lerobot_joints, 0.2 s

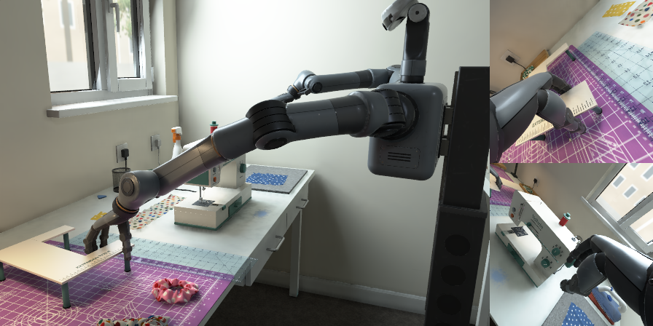R joints 70 98 -66 123 88 -38 20, 588 -250 331, 16 8 -98, 86 48 18, 39, tips 17 19 124, 26 74 125, 6 75 125, -13 40 67. L joints 68 68 -100 59 102 -24 13, 677 534 72, -4 1 -100, -99 -12 4, 73, tips 17 -7 126, 28 -94 126, 6 -99 125, -17 -96 121. Torso joints 650. Base. Camera -89 1225 549, 47 -85 -23, -88 -48 1
{"right_j1.pos": 70.1, "right_j2.pos": 98.0, "right_j3.pos": -65.8, "right_j4.pos": 123.1, "right_j5.pos": 88.0, "right_j6.pos": -38.3, "right_j7.pos": 19.8, "right_grip.pos": 40, "right_thumb_x.pos": 17.0, "right_thumb_y.pos": 19.2, "right_thumb_z.pos": 123.7, "right_index_x.pos": 26.0, "right_index_y.pos": 74.1, "right_index_z.pos": 125.1, "right_middle_x.pos": 5.6, "right_middle_y.pos": 74.5, "right_middle_z.pos": 124.6, "right_ring_x.pos": -13.1, "right_ring_y.pos": 40.5, "right_ring_z.pos": 66.8, "left_j1.pos": 68.1, "left_j2.pos": 67.8, "left_j3.pos": -100.0, "left_j4.pos": 58.8, "left_j5.pos": 101.7, "left_j6.pos": -24.5, "left_j7.pos": 13.3, "left_grip.pos": 76, "left_thumb_x.pos": 17.1, "left_thumb_y.pos": -6.8, "left_thumb_z.pos": 126.4, "left_index_x.pos": 27.8, "left_index_y.pos": -93.8, "left_index_z.pos": 126.5, "left_middle_x.pos": 5.6, "left_middle_y.pos": -99.2, "left_middle_z.pos": 125.3, "left_ring_x.pos": -17.0, "left_ring_y.pos": -96.4, "left_ring_z.pos": 121.3, "t1.pos": 650.5, "forward.pos": 0.0, "left.pos": 0.0, "turn_left.pos": 0.0}

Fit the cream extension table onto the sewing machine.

{"right_j1.pos": 70.1, "right_j2.pos": 98.0, "right_j3.pos": -65.8, "right_j4.pos": 123.1, "right_j5.pos": 88.0, "right_j6.pos": -38.3, "right_j7.pos": 19.8, "right_grip.pos": 40, "right_thumb_x.pos": 17.0, "right_thumb_y.pos": 19.3, "right_thumb_z.pos": 123.7, "right_index_x.pos": 26.1, "right_index_y.pos": 74.2, "right_index_z.pos": 125.1, "right_middle_x.pos": 5.6, "right_middle_y.pos": 74.3, "right_middle_z.pos": 124.6, "right_ring_x.pos": -13.1, "right_ring_y.pos": 40.5, "right_ring_z.pos": 66.9, "left_j1.pos": 69.0, "left_j2.pos": 69.5, "left_j3.pos": -99.5, "left_j4.pos": 61.1, "left_j5.pos": 102.7, "left_j6.pos": -29.9, "left_j7.pos": 11.9, "left_grip.pos": 72, "left_thumb_x.pos": 17.0, "left_thumb_y.pos": -9.3, "left_thumb_z.pos": 126.3, "left_index_x.pos": 27.8, "left_index_y.pos": -91.1, "left_index_z.pos": 126.5, "left_middle_x.pos": 5.6, "left_middle_y.pos": -98.5, "left_middle_z.pos": 125.3, "left_ring_x.pos": -17.0, "left_ring_y.pos": -94.6, "left_ring_z.pos": 121.2, "t1.pos": 650.5, "forward.pos": 0.0, "left.pos": 0.0, "turn_left.pos": 0.0}
